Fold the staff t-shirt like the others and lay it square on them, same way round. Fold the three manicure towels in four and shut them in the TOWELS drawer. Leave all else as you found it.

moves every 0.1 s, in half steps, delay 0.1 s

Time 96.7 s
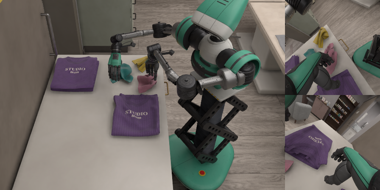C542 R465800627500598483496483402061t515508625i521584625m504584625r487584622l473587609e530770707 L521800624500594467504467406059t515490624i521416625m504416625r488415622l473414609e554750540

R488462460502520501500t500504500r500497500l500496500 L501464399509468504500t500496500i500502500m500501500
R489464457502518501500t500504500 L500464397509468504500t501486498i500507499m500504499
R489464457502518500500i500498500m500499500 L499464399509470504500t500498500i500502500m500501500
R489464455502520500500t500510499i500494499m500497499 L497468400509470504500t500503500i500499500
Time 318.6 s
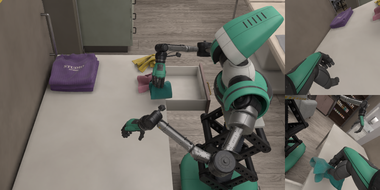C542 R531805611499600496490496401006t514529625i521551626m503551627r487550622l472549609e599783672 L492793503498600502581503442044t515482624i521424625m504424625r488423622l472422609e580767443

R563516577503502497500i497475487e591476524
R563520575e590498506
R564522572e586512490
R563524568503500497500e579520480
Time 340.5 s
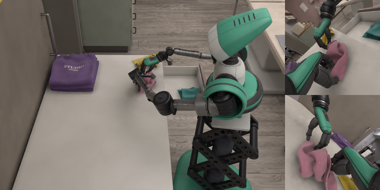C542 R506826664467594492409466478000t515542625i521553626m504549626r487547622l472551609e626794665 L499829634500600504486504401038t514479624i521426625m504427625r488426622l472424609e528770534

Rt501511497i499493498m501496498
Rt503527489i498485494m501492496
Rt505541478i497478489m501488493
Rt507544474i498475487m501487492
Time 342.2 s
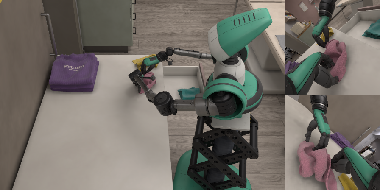C542 R506826664467594492409466478000t515548624i522552626m505547626r487547622l472549609e626794665 L499831634500600504486504401038t514480624i521426625m504427625r488426622l472424609e528771534

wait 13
Lm500500501
hold
Lt501500500
hold
hold
hold
hold
Lm500499500
Lm500499499
hold
Lt502500501
hold
hold
hold
hold
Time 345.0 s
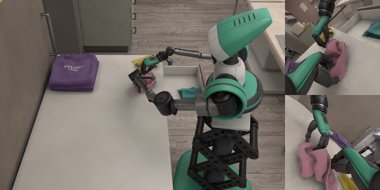C542 R506826664467594492409466478000t515548624i522552626m505547626r487547622l472549609e626794665 L499832634500600503486503401038t515479625i521426625m504427625r488426622l472424609e529771535

hold
Lt501500500
Lm500501500
hold
Lt501501499
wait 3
Lt500497500i500501500r500505500l500505500
Lt500492499i500503500m500501500
Lt501487498i500505499m500503499
Li500505499r500502500l500502500
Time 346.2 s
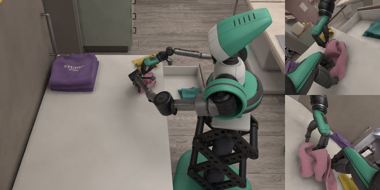C542 R506826664467594492409466478000t515548624i522552626m505547626r487547622l472549609e626794665 L499832634500600504486504401035t515478624i521427625m504427625r488430622l472428609e529771535

Lt500496500i500503500m500502500r500502500l500502500
Lt500502501m500501501r500503500l500503500
Lt499504501i500500501m500501501r500503500l500503500
Lm500502500r500503500l500503500
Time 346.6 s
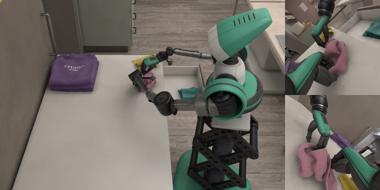C542 R506826664467594492409466478000t515548624i522552626m505547626r487547622l472549609e626794665 L499832634500600504486504401023t516469623i521432625m504430624r488432622l472430609e529771534

hold
Lt500502501m500501500r500502500l500502500
Rt500495500i499498499m499503499r500504500l500503500 Lt500502501
Ri500499500m498503500 Lt500502501
Rt504532483i497479491m500490495r500499500l500499500
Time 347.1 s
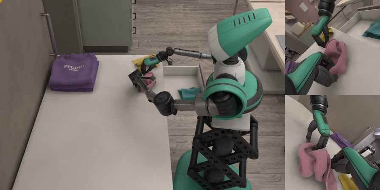C542 R506826664467594492409466478000t515547624i522553626m505548626r487548622l472550609e626794665 L499832634500600504486504401025t515472624i521432625m504431625r488436622l472434609e529771534

Rt506543475i497474487m501486493
Rt506541477 Lm500501500r500501500l500501500
hold
hold
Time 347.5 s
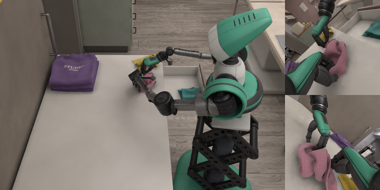C542 R506826664467594492409466478000t513550623i522551626m504548626r487547622l472549609e626794665 L499832634500600504486504401025t515472624i521432625m504432625r488436622l472434609e529771534

Ri497475487
Rt507537477
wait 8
Lt500498500i500502500m500501500
L500504500t501486496i500508498m500504499
L500504502t503472489i500516495m500508497
L501504504t505464483i500520493m500511497r500501500l500501500
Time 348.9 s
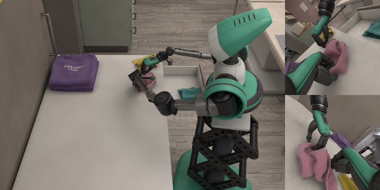C542 R506826664467594492409466478000t514550623i522551626m504549626r487547622l472549609e626794665 L499832634500600504486504401014t516464622i521436624m504435624r488437622l472435609e529771535

L501504504t503474486m500509497r500502500l500502500
L503504503t503478488i499516494m500508498r500503500l500503500
Lt502477488i499518494m501508498r500503500l501503500
L501506504t503477487m501508498r500503500l501503500
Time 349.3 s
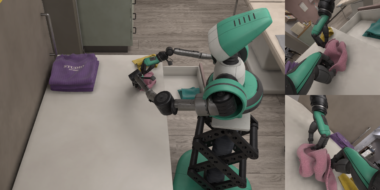C542 R506826664467594492409466478000t514550623i522551626m504549626r487547622l472549609e626794665 L499832635500600504487504401001t517455619i521439624m504440623r488440622l472438609e529771535

Lt503475487i499520493m501509498r500503500l500503500
L503506503t502474486m500509497r500503500l500503500
Li498520492m500509497
L501508504t503473484i499521491m500510496r500502500l500502500
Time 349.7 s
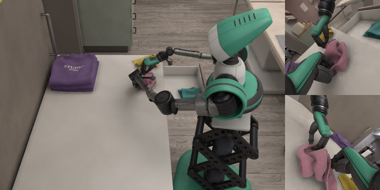C542 R506826664467594492409466478000t514550623i522551626m504549626r487547622l472549609e626794665 L499832636500600504487504401000t517455620i521439625m504441624r488443622l472441609e529771536

Li500522491r500502500
L501506504
Lt502472484l500501500
Lt501472484
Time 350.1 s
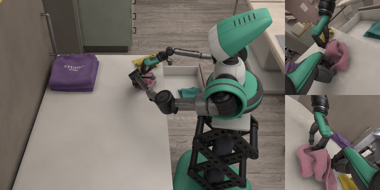C542 R506826664467594492409466478000t514550623i522551626m504549626r487547622l472549609e626794665 L499832637500600504487504401000t520456620i524440625m504443624r488445622l472443609e530771537

Lm500510496
Lr500501500l500501500
Li495522491
Lt501471484
hold
Lt503471483i499524490m501508496r500501500l500501500
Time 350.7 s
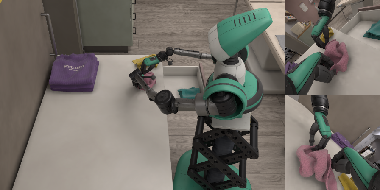C542 R506826664467594492409466478000t514550623i522551626m504549626r487547622l472549609e626794665 L500832637500600504486504401000t518455621i520439625m503445624r488446622l472444609e530771537

Lt503471483i500525490m502509496
L498508500
R499496502500498500500t506533481i497478490m501489494r500502500l500502500 L498506499m501509496
R498486507501492496500t504511493i499494496m500504499r499511501l498508501 L497502497r500501500l500501500
R497476511502486491500t502482501i500513500m500515500r499521501l498519501 L499498494
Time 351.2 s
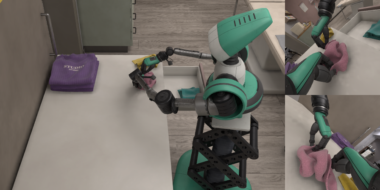C542 R506825664467594492409466477000t514551623i522552626m504548626r487547622l472549609e626794665 L500832637500600504486504401000t517455621i518439626m504445624r488447622l472445609e530771537

R496468516503480489500t502471502i501521500m501524500r500522501l501524500 L498492490i501526489
R493466514503474489500t502474503i500515500m500518501r501513499 L499488488e488490485
R492472510505472488500t500481501i499512500m500512500r501509499 L499486490t503470482i500526489m501509496
R491482504506472490500i498505499l501504499 L500486492r500501500l500501500
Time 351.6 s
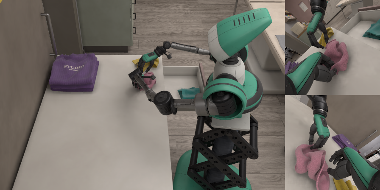C542 R506820667475596490411473464027t516528625i523569626m504570626r487570623l472573610e620790670 L499831635500600504486504401000t521455621i524439626m504447624r488448622l472446609e528770535

R490488502506470492500l500502500 L500490492
R490490501505470495500 L500492492i499527489
R490490501505470495500 L499492490
R490490501507470494500 L499492490t502470482m501507497
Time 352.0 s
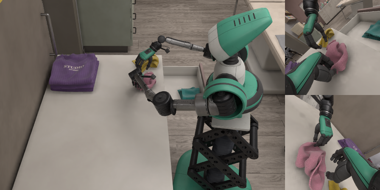C542 R504817668483598490419480444039t515520625i521574625m504574626r487574622l473577609e610786671 L500828633500600504486504401000t519454621i520438626m504448623r488449622l472447609e527769532

R490490501507470494500 L500490492
R489494499505470495500 L499492490t501469481r500501500l500501500
R489494499505470495500 L498492490i497527488m500507496
R489494499507472494500 L498494492
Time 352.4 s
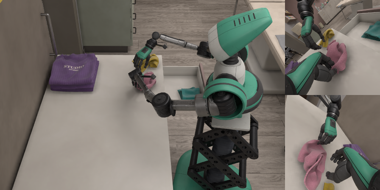C542 R502815668489599491433486427040t515519625i521574625m504574626r487574622l472577609e600784671 L499827631500600504486504401000t520455622i522439626m505449624r488449622l472447609e526769529

R489494497507472494500 L500494492
R488496495507470494500 L499496490
R486496493507470494500 L498496490
R488498495507474494500 L498496492
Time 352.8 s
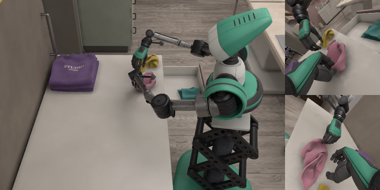C542 R500814668495600493450492414040t515519625i521574625m504574626r487574622l472577609e589779669 L499826629500600504486504401000t520455622i522439626m504449623r488450622l472448609e525769527

R491498496505480495500 L500498494
R495498497503486497500
hold
R500500500
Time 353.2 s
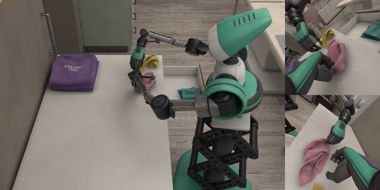C542 R498814668499600496464496407040t515519625i521574625m504574626r487574622l472577609e581775666 L499825628500600504486504401000t520455622i522439626m504449623r488450622l472448609e524769526

R500500500500500500500
hold
hold
R499506494500498500500m500501500r500501500 L500498498
R499514490 L499498496
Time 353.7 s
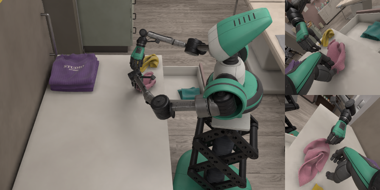C542 R498814668499600497465496407040t515519625i521574625m504574626r487574622l472577609e580775666 L499825628500600504486504401000t520455622i522439626m504449623r488450622l472448609e524769526

R498522484500496500500 L499500496
R497528480500494500500 L500500494
R497532480500494500500 L500500494
R500532484500494500500 L499498494
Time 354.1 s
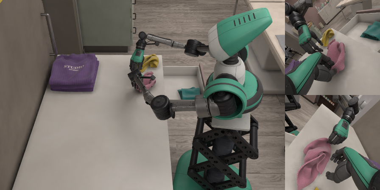C542 R497819665499600496468496405040t515519625i521574625m504575626r487575622l472577609e580777664 L499825627500600504486504401000t520455622i522439626m504449623r488450622l472448609e524769525

R500534485 L500498494
R503534487 L500498492
R503528489 L498500492
R502518493 L499500494
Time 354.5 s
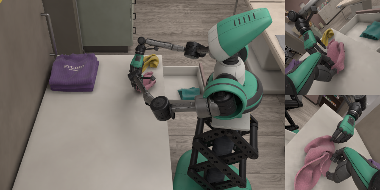C542 R497826661499600496470496405040t515519625i521574625m504575626r487575622l472577609e579779662 L498825626500600504486504401000t520455622i522439626m504449623r488450622l472448609e524769523

R501510498
hold
hold
hold
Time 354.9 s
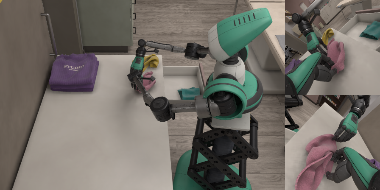C542 R497829661499600496470496405040t515519625i521574625m504575626r487575622l472577609e580780662 L498825625500600504486504401000t520455622i522439626m504449623r488450622l472448609e524769523

hold
hold
L502500500
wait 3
R501500496
R502502491
R501504489
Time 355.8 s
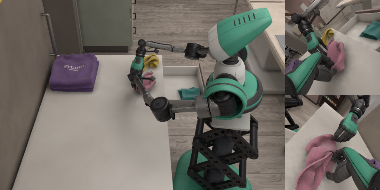C542 R498829660499600496470496405040t515519625i521574625m504575626r487575622l472577609e580781662 L498826625500600504486504401000t520455622i522439626m504449623r488450622l472448609e524769523

R500506494
R500506498
R500506500
R500506500
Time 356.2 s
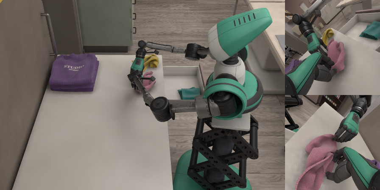C542 R498830659499600496470496405040t515519625i521574625m504575626r487575622l472577609e580781662 L498825625500600504486504401000t520455622i522439626m504449623r488450622l472448609e524769523

hold
Rt499499500
R500506500
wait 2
Rm501500499
hold
Rt499499499i500501500
hold
Rm500500501
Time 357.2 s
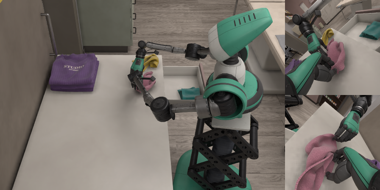C542 R498830659499600497470497405041t515519624i521574625m504575625r487575622l472577609e580781661 L499825625500600504486504401000t520455622i522439626m504449623r488450622l472448609e524769523

R500504500500500500500m500501500r500498500l500499500
R502504500502500500500t500505500i500498500m499500500r500495500l500495500 L500500502
R502504500504500499500t500510500i500495500m500498500 L500504506
R500502498504500499500t501512499i500494499 L500506508
R500502498506498499500t501508499m500497500r500498500l500498500 L501506510
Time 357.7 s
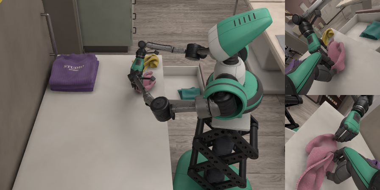C542 R498831659500600498470498405037t515522624i521573625m504575625r487571622l472573609e580782662 L499826625500600504486504401000t520455622i522439626m504449623r488450622l472448609e524769523

R500502500508498498500t500503500i500496500m500497500r500496500l500496500 L499506511
R500502500506500499500t499499500 L501504510
R500502500504500499500t499497500i500499500r500497500l500497500 L500504506
R502502500504500499500t500498500i500499500m500499500r500497500l500498500
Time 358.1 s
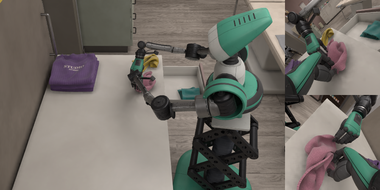C542 R497830659500600502470502404026t516529623i521569625m504571625r487567622l472569609e580781662 L499827628500600504486504401000t520455622i522439626m504449623r488450622l472448609e525769526

Rt500498501l500498500 L500502502
Rt500498501 L500500502
Ri500501501
hold
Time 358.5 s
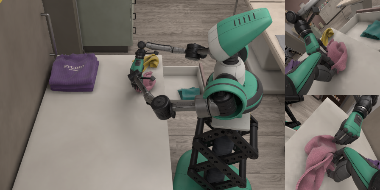C542 R497830659501600504470504405028t515526624i521568625m504570625r487564622l472567609e580782662 L499827628500600504486504401000t520455622i522439626m504449623r488450622l472448609e525770526

R501504504t501509498i500496499m500497500
R501504506t502523493i500488496m500493498l500499500
R504504507t504535485i500480493m500489497r500499500
R504504507t504530485i500482494m500490497r500498500l500498500
R501502506t503522489i499485495m500492498r500497500l500497500
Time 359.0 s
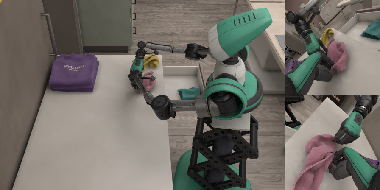C542 R498831659501600504470504405003t516543619i521560623m504564623r487564622l472566609e581781662 L499827628500600504486504401000t520455622i522439626m504449623r488450622l472448609e525770526

R501502506t503521489i499484494m500494499r500496500l500496500
R501504506t503522489i499482494m500494499r500496500l500496500
R502504508t503523487i499480493m500493498r500496500l500496500
R504504507t503523487
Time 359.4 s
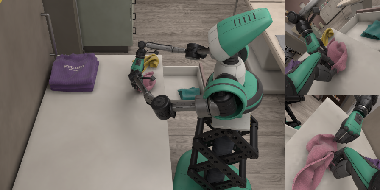C542 R498831660501600504470504405000t517546619i521561624m504559623r487560622l472562609e580781662 L499827628500600504486504401000t520455622i522439626m504449623r488450622l472448609e525770526

R504506507t503524486i498479492m501492497r500497500l501497500
R502506508t504525486i499478492
R502504508r500498499l500498500
R501504506t505526485i502478491m500492497r500498499l500498500
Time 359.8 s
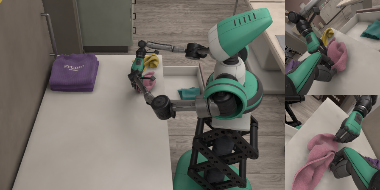C542 R498831662501600504470504405000t515546620i518560625m504557623r487556622l473558610e581781662 L499827628500600504486504401000t520455622i522439626m504449623r488450622l472448609e525770526

Rt505527485i501477491m500491497r500498500l500498500
R502506501t504527484r500498500
Rm501491497r500498500l500498500
Rt501528484i489481492m501490496r500498500l500498500
